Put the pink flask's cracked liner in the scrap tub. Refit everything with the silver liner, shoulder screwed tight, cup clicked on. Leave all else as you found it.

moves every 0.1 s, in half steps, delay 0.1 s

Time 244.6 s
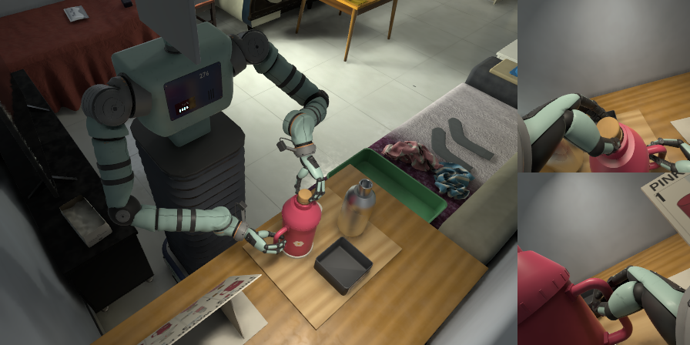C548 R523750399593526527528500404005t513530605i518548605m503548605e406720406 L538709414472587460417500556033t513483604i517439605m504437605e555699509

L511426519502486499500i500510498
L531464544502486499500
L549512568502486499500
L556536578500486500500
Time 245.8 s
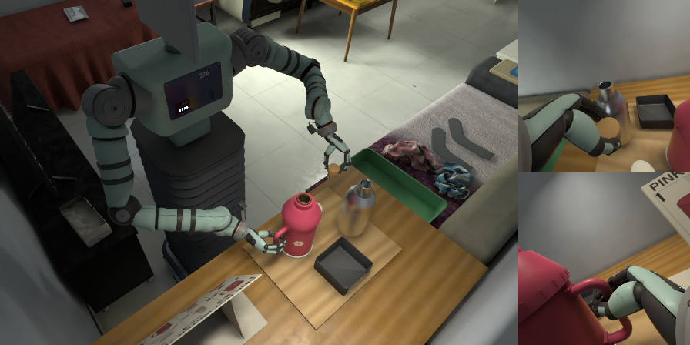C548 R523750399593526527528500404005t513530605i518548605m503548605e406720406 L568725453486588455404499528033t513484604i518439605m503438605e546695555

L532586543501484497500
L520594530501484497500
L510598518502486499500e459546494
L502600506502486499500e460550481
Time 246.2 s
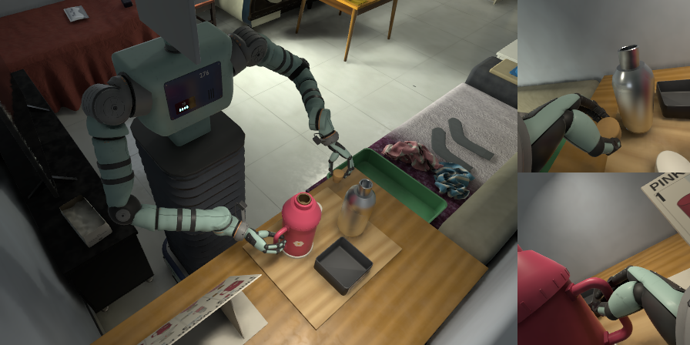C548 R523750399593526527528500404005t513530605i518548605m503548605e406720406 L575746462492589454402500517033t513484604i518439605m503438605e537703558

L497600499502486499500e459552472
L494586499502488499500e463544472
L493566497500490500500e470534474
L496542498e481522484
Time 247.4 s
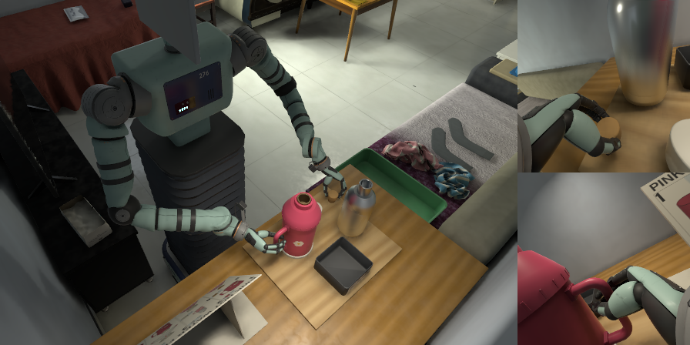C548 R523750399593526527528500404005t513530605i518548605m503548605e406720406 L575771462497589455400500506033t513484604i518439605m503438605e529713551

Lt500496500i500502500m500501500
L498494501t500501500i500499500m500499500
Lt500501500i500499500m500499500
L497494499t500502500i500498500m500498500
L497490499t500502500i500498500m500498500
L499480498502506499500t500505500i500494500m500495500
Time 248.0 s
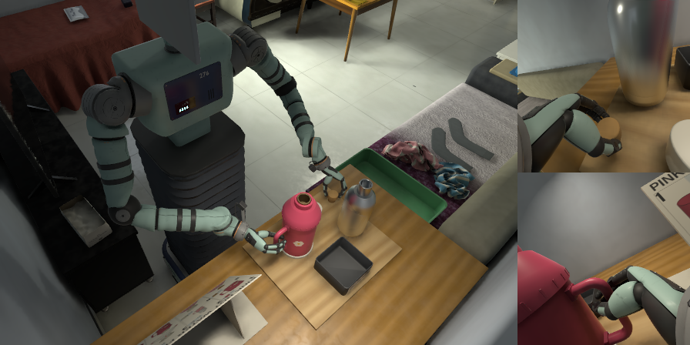C548 R523750399593526527528500404005t513530605i518548605m503548605e406720406 L575771462497589455400500506037t513486605i518437606m503436606e529713552

L500466500502512496500t500510500i500489500m500490500
L500446500504520495500t500515500i500485500m500486500
L497428499505526494500t500511500m500488500
L496418498507530493500
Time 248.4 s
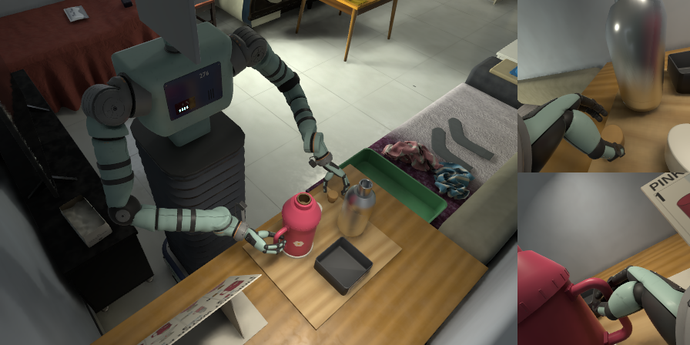C548 R523750399593526527528500404005t513530605i518548605m503548605e406720406 L575762462495590458402503518062t513498605i518423606m503424606e535706556

L496414498507534493500e559424522
L493414493507534493500t500501500e560418517
L489418488506534491500
L486424483506534491500
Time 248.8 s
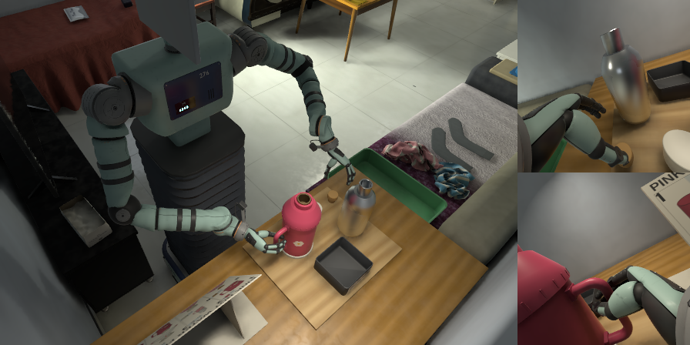C548 R523750399593526527528500404005t513530605i518548605m503548605e406720406 L574744461491593464410508542070t513502605i518420606m503419606e547690559

L481426476507534493500
L475430471507536493500
L472434466507534493500
L467440460507534493500
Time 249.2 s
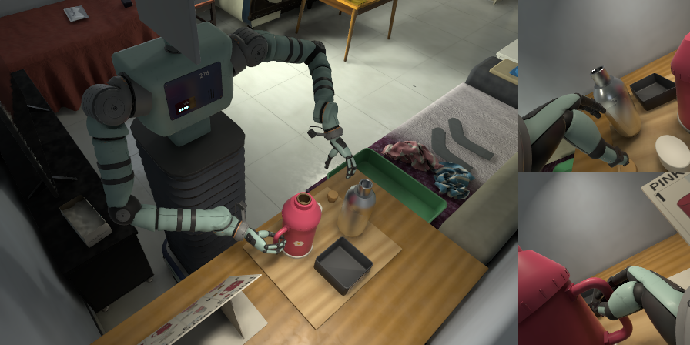C548 R523750399593526527528500404005t513530605i518548605m503548605e406720406 L570729456489595472424510565070t513502605i518420606m503419606e556677556

L464444455507534493500
L460448450507534493500
L454452444504534492500
L449456440504534492500
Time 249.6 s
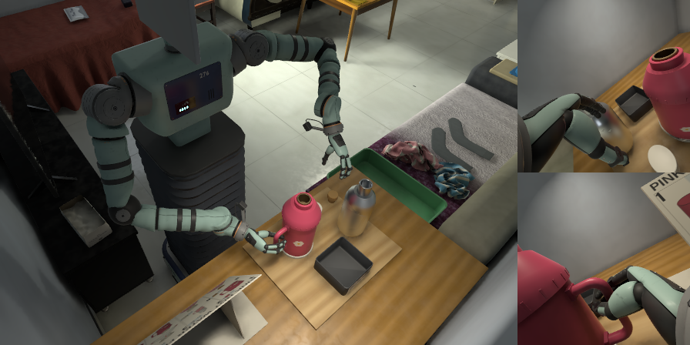C548 R523750399593526527528500404005t513530605i518548605m503548605e406720406 L562718445489597481444510582070t513502605i518420606m503419606e562673545

L448458439507534493500
L450460438507534493500
L450460438506534491500
L448458439506534491500
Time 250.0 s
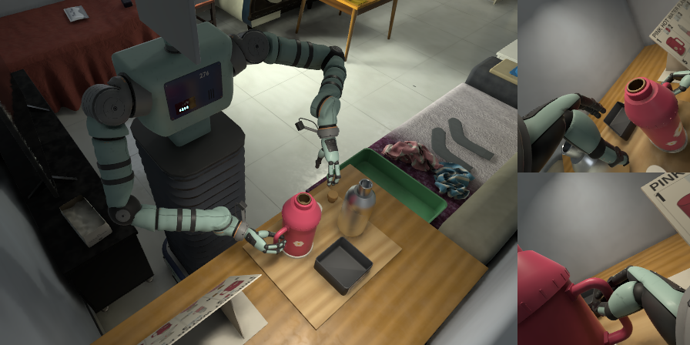C548 R523750399593526527528500404005t513530605i518548605m503548605e406720406 L551709432491599488468508595070t513502605i518420606m503419606e567673528

L448460439507534493500
L450468442507534493500
L455478449504532492500
L468502464504530492500
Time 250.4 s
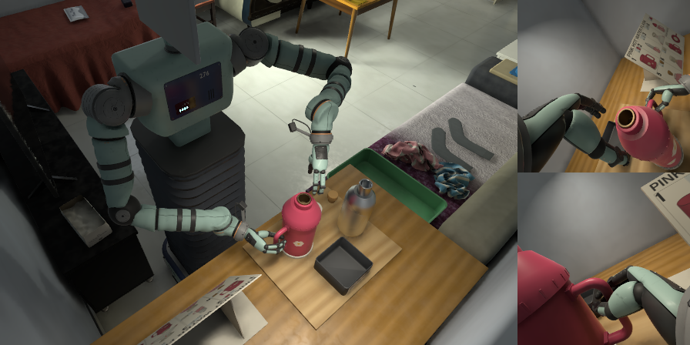C548 R523750399593526527528500404005t513530605i518548605m503548605e406720406 L541702418496600496495504600070t513502605i518420606m503419606e568671510

L480524478505528494500
L489528491504520495500
L496524501502516496500
L499514503499520498500
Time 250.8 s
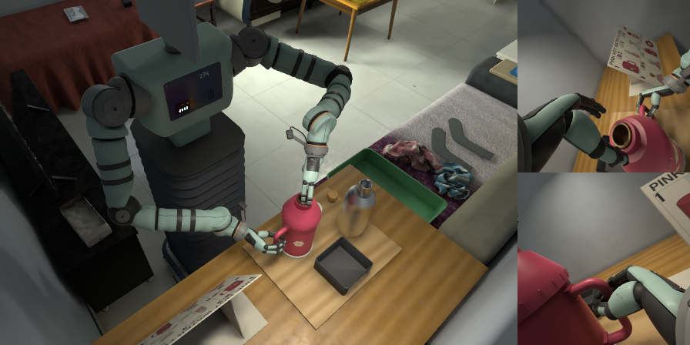C548 R523750399593526527528500404005t513530605i518548605m503548605e406720406 L537707414500600500514500599070t513502605i518420606m503419606e567674505

L498502501500530500500
L497496499500550500500
L497496499500568500500
L498498501500582500500e491508465
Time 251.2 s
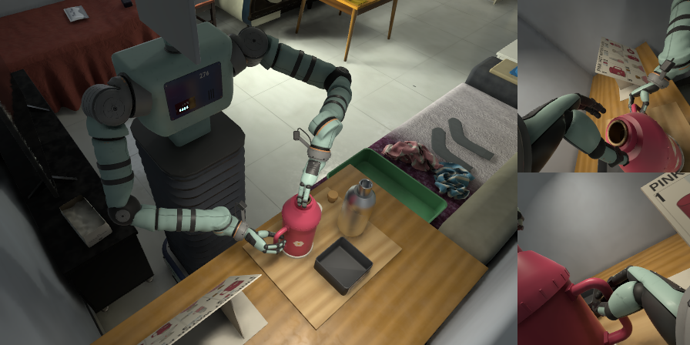C548 R523750399593526527528500404005t513530605i518548605m503548605e406720406 L537709414500600500544500590070t513502605i518420606m503419606e566674503

L500498500500592500500
L498496501500596500500
L498496501500596500500
L497496499502596499500
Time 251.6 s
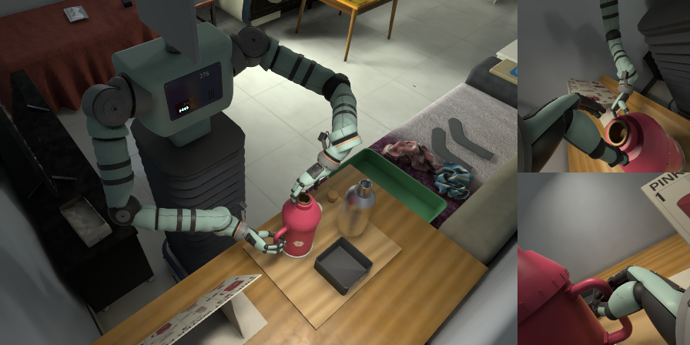C548 R523750399593526527528500404005t513530605i518548605m503548605e406720406 L538709414500600500592500540070t513502605i518420606m503419606e563674491

L496496501502596499500
L497496502501588497500
L498498501501576497500
L498498501501556497500
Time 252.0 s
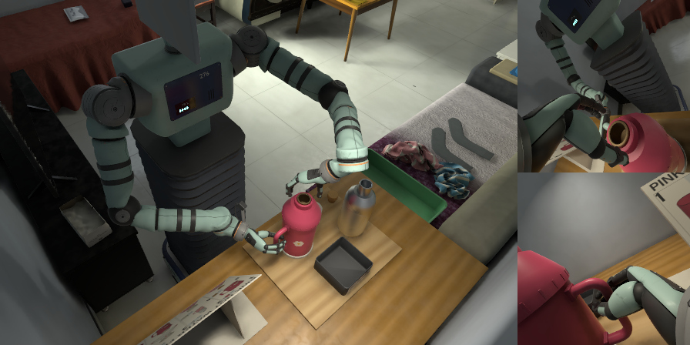C548 R523750399593526527528500404005t513530605i518548605m503548605e406720406 L537709414499600499596501472070t513502605i518420606m503419606e557668475

L499496503501538497500
L499496503501520497500
hold
L499498503
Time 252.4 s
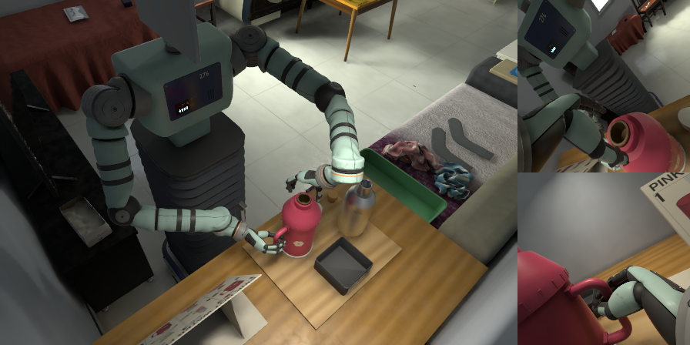C548 R523750399593526527528500404005t513530605i518548605m503548605e405720406 L537709414500600500586500450070t513502605i518420606m503419606e555666471

hold
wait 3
L498498504
hold
hold
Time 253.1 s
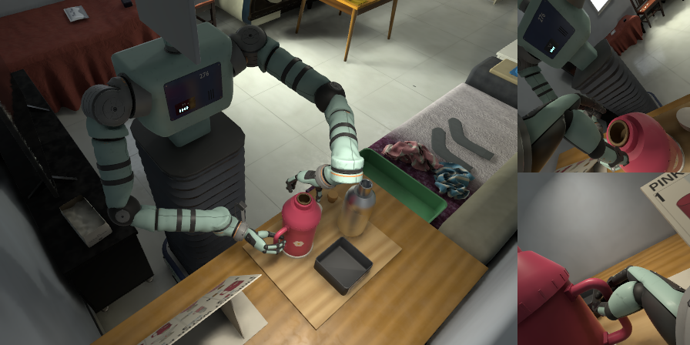C548 R523750399593526527528500404005t513530605i518548605m503548605e405720406 L537709414500600500587500450070t513502605i518420606m503419606e555666472

hold
L499514503
L501530504501500502500
L498532504
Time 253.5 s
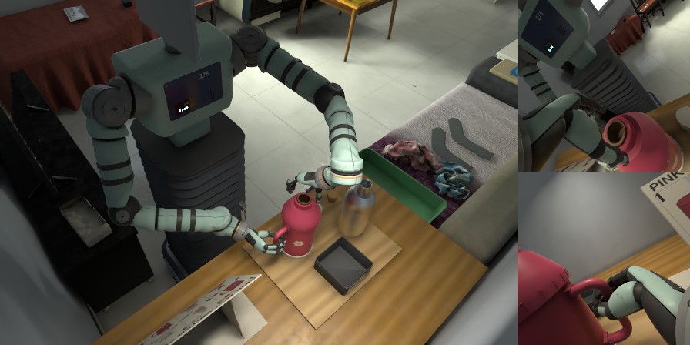C548 R523750399593526527528500404005t513530605i518548605m503548605e405720406 L537712414500600500587500450070t513502605i518420606m503419606e554668472

L497530502
L498516501
L499502503
hold
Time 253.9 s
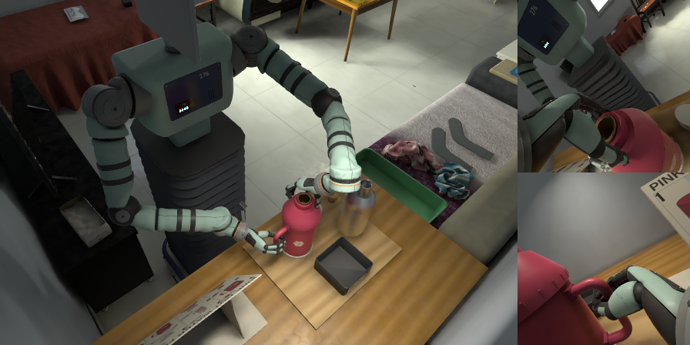C548 R523750399593526527528500404005t513530605i518548605m503548605e405720406 L537717414500600500587501450070t513502605i518420606m503419606e553671472

hold
Lt500498500i500502500m500502500
Lt500496500i500504500m500504500
Lt500496500m500504500
Lt500496500i500504500m500504500
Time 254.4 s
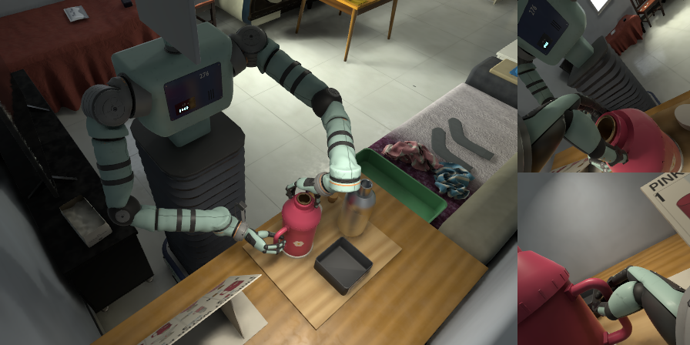C548 R523750399593526527528500404005t513530605i518548605m503548605e405720406 L537717415500600500587501450063t513499605i518423606m503422606e554671472

Lt500496500i500504500m500505500
Lt500496500i500504500m500505500
Lt500496500i500504500m500505500
Lt500496500i500504500m500505500
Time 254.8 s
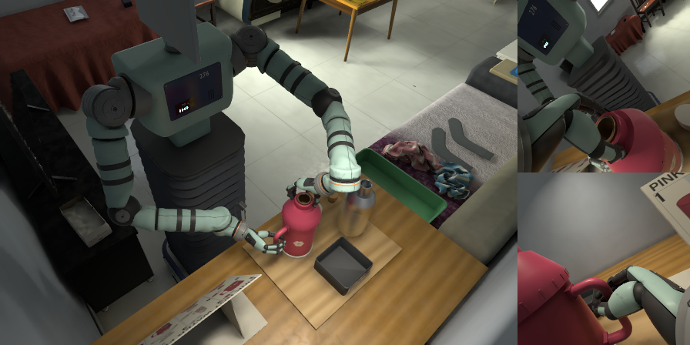C548 R523750399593526527528500404005t513530605i518548605m503548605e405720406 L537717415500600500587501450054t513495605i518428606m503428606e554671472

Lt500501500i500504500m500505500
Li500505500m500501500
Lt500488499i499507499m500504499
Lt501472496i499514498m500508498
Lt503462491i499521496m500512497
L498500501t503464491
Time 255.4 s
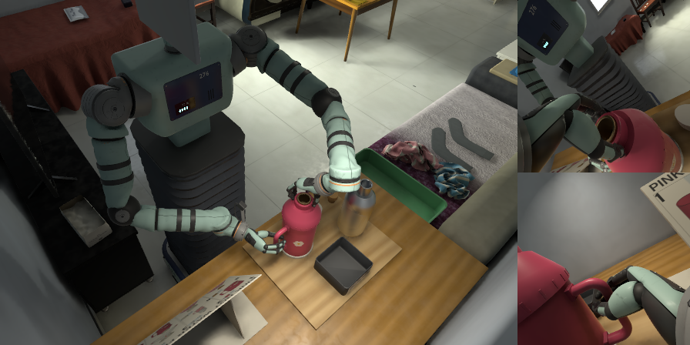C548 R523750399593526527528500404005t513530605i518548605m503548605e405720406 L537717415500600500587501450049t513492605i518431605m503431605e553671472

L498502501500498500500t503463490i499524495m501514497
L498502501500486500500
L497502502500468500500t503464490
L499500503500446500500
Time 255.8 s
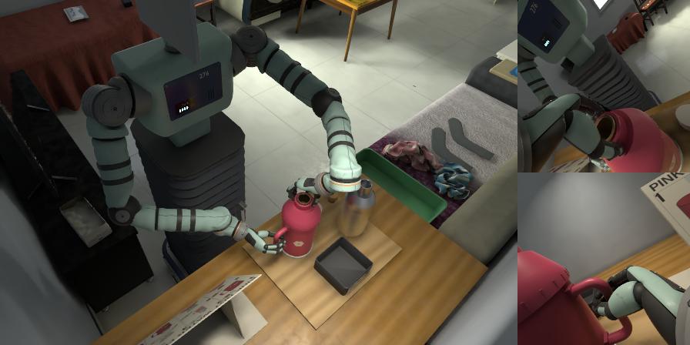C548 R522750399593526527528500404005t513530605i518548605m503548605e406720406 L537717414500600500590500457048t511491605i518431605m503431605e555673474

L499500503500426500500
Ri500499500 L501500502500408500500t510465490m500516496e526538572
L503500501499396498500t516466491
Ri500495499 L503500501499390498500t521466492m498518496
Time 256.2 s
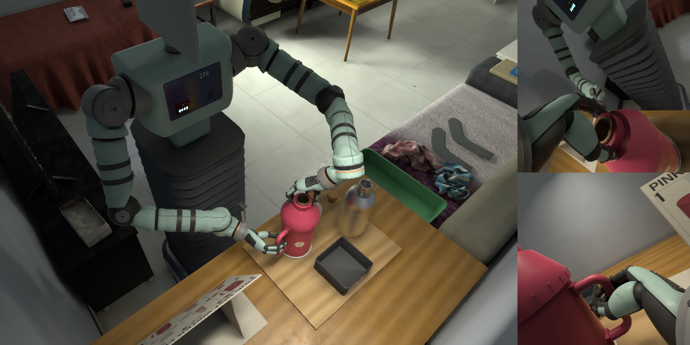C548 R523750399593526527528500404008t513530605i518553606m503548605e406720405 L537717415500600501599500514046t499489603i521433605m505429605e560679489

Ri500493499 L503500501499388498500t522466491
L501502502499390498500
L499502503500392500500t506464489m501513497e508510558
L499502503498394501500
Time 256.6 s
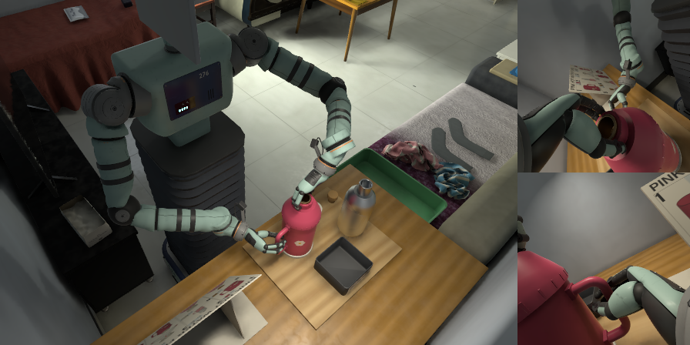C548 R523750399593526527528500404005t513530605i518547605m503548605e406720406 L538717414501600501557499582047t519491605i517431605m502433605e564681504

Ri499499499 L498502504499394498500t499464490m502511498
L495502503499392498500e492518491
L496502501499392498500
L497502499500394500500t500464490i499525494m501512497
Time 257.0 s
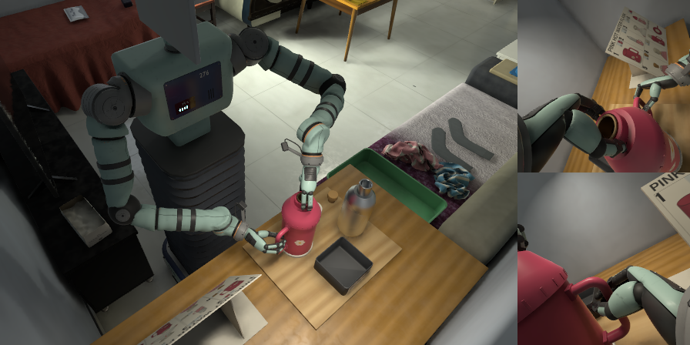C548 R523750399593526527528500404005t513530605i517547605m503548605e406720406 L537717415500600501479499598047t517491605i518431605m502432605e563684503

L497502499500394500500
Ri500500501 L497502499501404497500
Ri500501501 L497502499501416497500
L497500499502436499500
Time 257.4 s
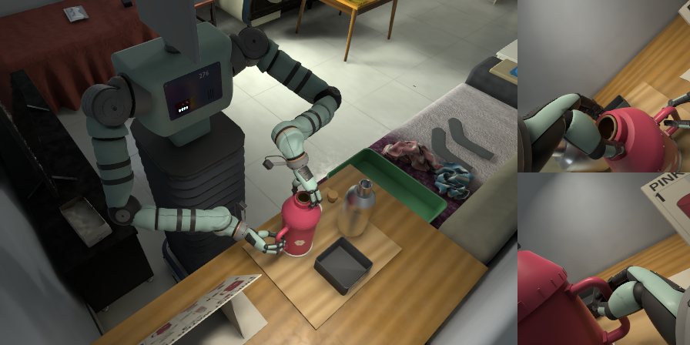C548 R523750399593526527528500404005t513530605i517547605m503548605e406720406 L537717415499600500418499557047t515492604i518432605m502432605e557686489

L500500500502458499500t502464490i499524495e490480461
Ri501500500 L500500500501478497500
hold
hold
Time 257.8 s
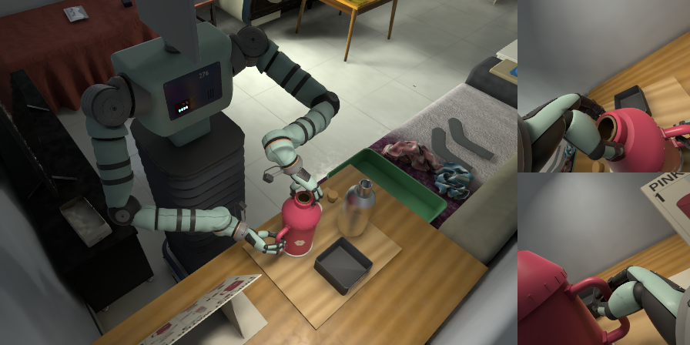C548 R522750399593526527528500404005t513530605i518548606m503548605e406720406 L537717414500600500406500533047t513492604i518432605m502432605e556683484

Ri500499499
L498498501
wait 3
L498496501
Ri499500500 Lt502463490
hold
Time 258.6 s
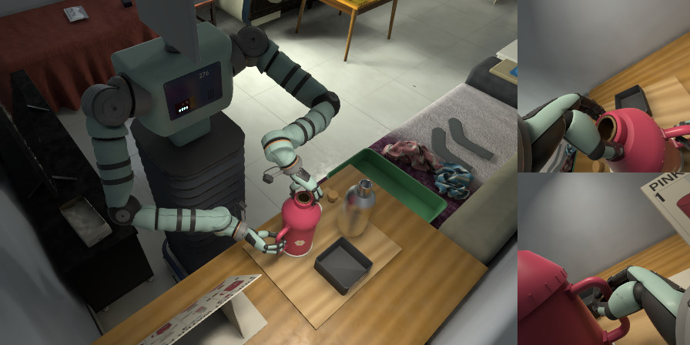C548 R523750399593526527528500404005t513530605i517548605m503548605e406720406 L537716414500600500406500533047t513492604i518432605m502432605e556683484

hold
Lt502465491i499523495
Lt501483498i500511499m501506499
Ri501500500 Lt501500500i500500501m500501500
Lt500501500i500499500m500499500
Lt500501500i500499500m500498500
Lt500501500i500498500m500498500
Lt500502500i500497500m500497500
Lt500508500i500491500m501492500
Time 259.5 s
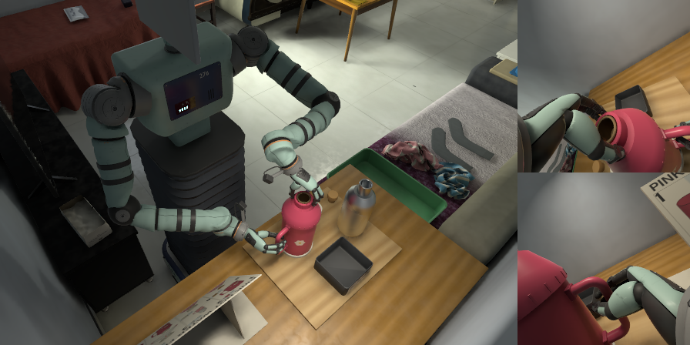C548 R523750399593526527528500404005t513530605i518548605m503548605e406720406 L537716414500600500406500533054t513496604i518428606m502429606e556683484

Li500491500m501491500
Lt500504500i500495500m501494500
hold
L499498503500510500500t500499500
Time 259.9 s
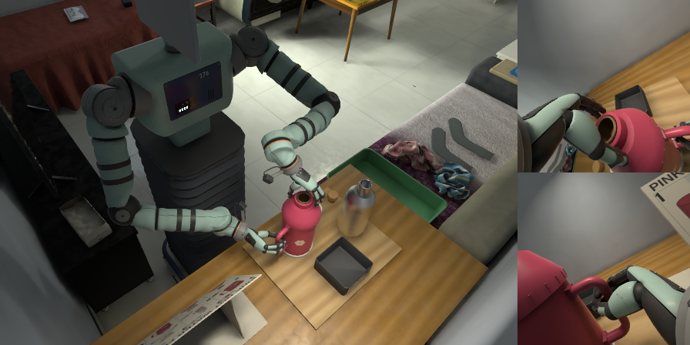C548 R523750399593526527528500404005t513530605i518548605m503548605e406720406 L537716414500600500406500533069t513502604i518421606m503421606e556683484

L499500503500524500500t500499500
L497500502500544500500
L498500504501566502500
L499498503499584503500
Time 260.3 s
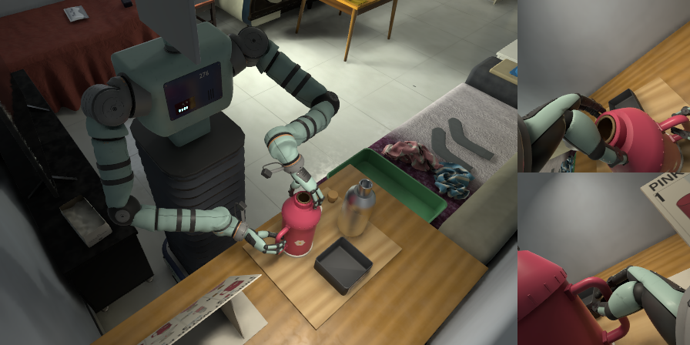C548 R522750399593526527528500404005t513530605i518548605m503548605e406720406 L537717414500600501422499562068t513501604i518421606m503421606e558686491

L499496503498598501500
L499496503498604501500
L499496503498606501500
L500496500498606501500
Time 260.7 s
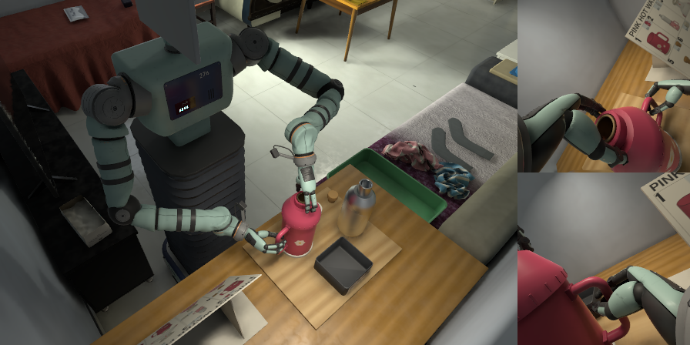C548 R523750399593526527528500404005t513530605i518548605m503548605e406720406 L537717415501600502488498599068t513501604i518421606m503421606e563683505

L500494500498606504500
L500494500499604503500
L499496498499604503500e494498463
L497496499499606503500
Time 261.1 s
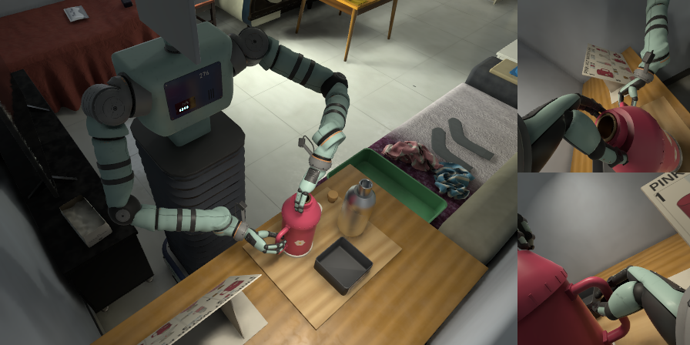C548 R523750399593526527528500404005t513530605i518548605m503548605e406720406 L538717415501600501563499577068t513501604i518421606m503421606e564680502

L496494501499606503500
L496494501501606502500
L496494501501606502500
L496494501501600502500
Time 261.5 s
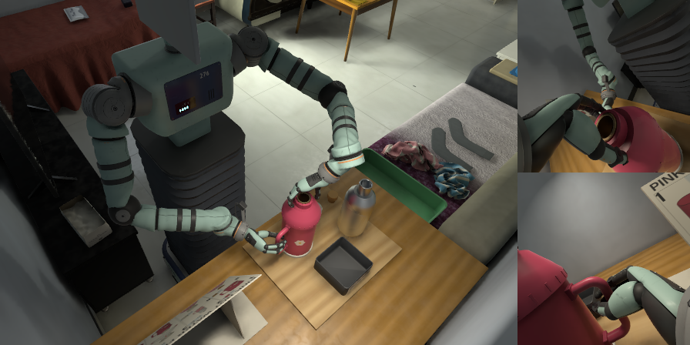C548 R523750399593526527528500404005t513530605i518548605m503548605e406720406 L538717415500600499600500507068t513501604i518421606m503421606e560676486

L496494501502590499500
L497494499501570497500
L498494501502550499500
L498496504502530499500
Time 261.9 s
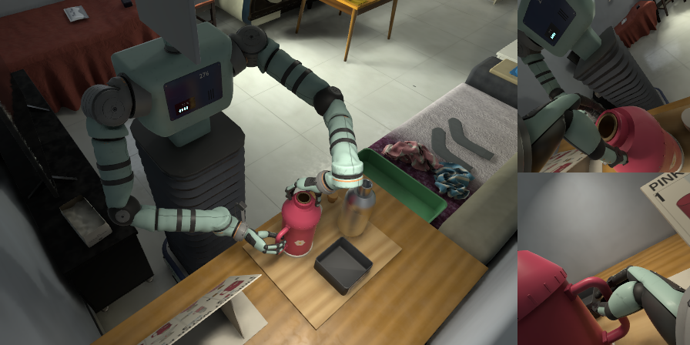C548 R522750399593526527528500404005t513530605i518548605m503548605e406720406 L537716414499600500589501454068t513501604i518421606m503421606e554671473

hold
L499496503
hold
Lt500499500i500499499
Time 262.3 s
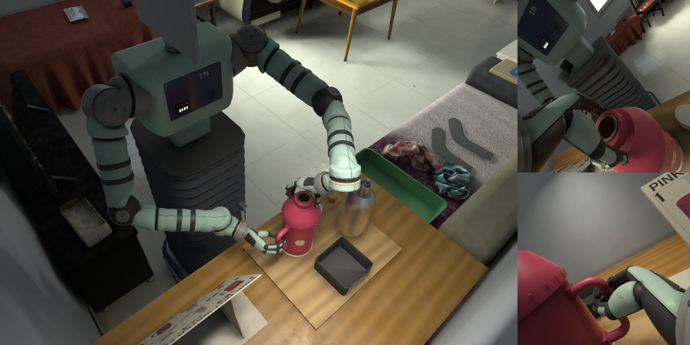C548 R523750399593526527528500404005t513530605i518548605m503548605e406720406 L537716414500600500586500450068t513501604i518421606m503421606e554670472

Lt500495500i500503499m500504499
Lt500495500i500504500
Lt500495500i500506500m500505500
Lt500495500i500506500m500505500
Lt500495500i500505500m500505500
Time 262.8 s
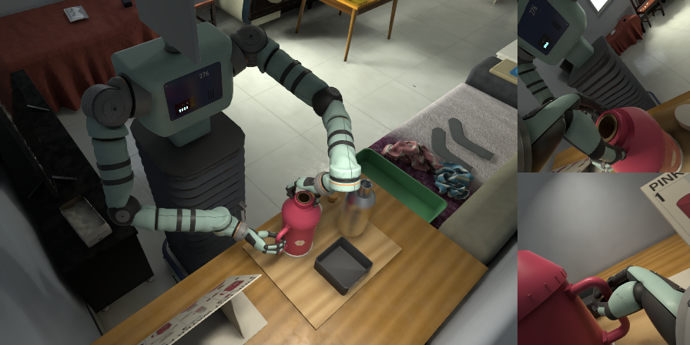C548 R523750399593526527528500404005t513530605i518548605m503548605e406720406 L537716414500600500587500450056t513495604i518427605m503426605e554670472

Lt500495500i500501500m500505500
Lt500495500m500505500
Lt500494500i500505500m500502500
Lt501482498i499513499m500505499
Lt502472494i499520497m501509498
L498498501500492500500t502470493i499521497m501510498
L498496501500476500500t502470493i500522497m501512498
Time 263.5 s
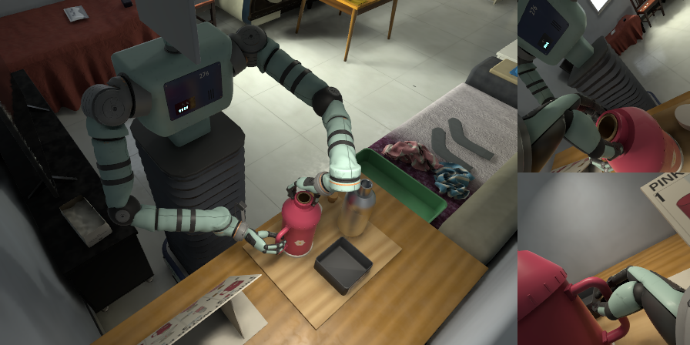C548 R523750399593526527528500404005t513530605i518548605m503548605e406720406 L537716414500600500587500451048t513490604i518429605m503429605e554670472

L499496503500454500500m500512498
L498498504500434500500
L499496503500416500500t505470493
Ri499499500 L499496503500402500500
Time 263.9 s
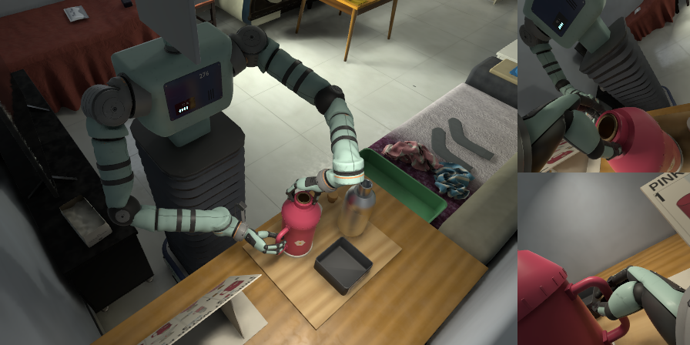C548 R523750399593526527528500404006t513530605i518549605m503548605e406720406 L537716414500600501599500489048t511490604i519430605m503430605e559674483

L499498503499396498500e525532585
L499498503499394498500
L498498501498394501500
L498498501498394501500
